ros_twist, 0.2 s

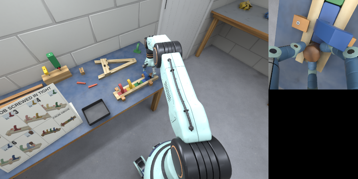R 519 -275 47, -30 6 -95, 94 -15 -31, 30, tips 0 -24 146, 19 11 145, -21 9 145. Base. Camera 34 172 760, 50 -30 -82, -51 -86 0

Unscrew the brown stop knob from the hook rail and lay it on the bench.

twist: {linear: {x: 0.000, y: -0.002, z: 0.000}, angular: {x: -0.02, y: 0.02, z: -0.17}}
gripper: {position: 0.036}
thumb: {thumb_x: 0.000, thumb_y: -0.025, thumb_z: 0.003}
index: {index_x: 0.021, index_y: 0.013, index_z: 0.003}
middle: {middle_x: -0.028, middle_y: 0.012, middle_z: 0.004}
cmd_vel: {linear: {x: 0.000, y: 0.000}, angular: {z: 0.00}}
